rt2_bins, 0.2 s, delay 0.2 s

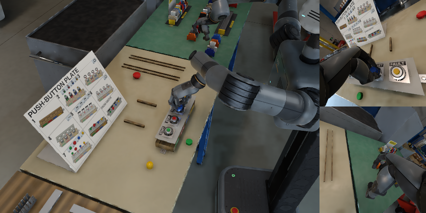R 438 -431 154, 1 -1 -100, 57 -82 1, 29, tips 17 15 108, 27 77 109, 6 44 75, -13 40 66. L 504 29 91, 4 2 -100, -96 -29 -4, 16, tips 16 -30 123, 25 -61 124, 6 -64 124, -14 -43 56. Base. Camera 455 949 991, 10 -70 -71, -99 -14 0

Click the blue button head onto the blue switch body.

0 128 128 128 128 128 128 180 128 128 128 128 128 128 128 128 128 128 128 128 128 128 125 128 128 128 251 128 128 128 128 128 128 128 128 128 128 128 128 128 128 128
